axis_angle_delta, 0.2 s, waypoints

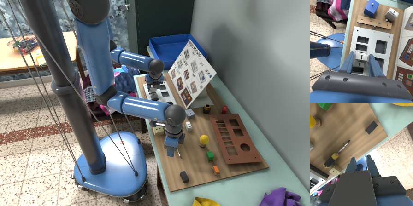R 299 -420 931, 0 0 -100, -50 -86 0, 33. L 331 45 904, 1 40 -92, 100 -1 0, 42. Base. Camera 111 -872 1681, 18 70 -69, 97 -24 0

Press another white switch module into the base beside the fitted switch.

right position: 0.0 0.0 0.0
left position: 0.0 0.1 -1.8; rotation: -0.69 0.72 0.00 0.7; gripper: 3.2
base: 0.0 0.0 0.0
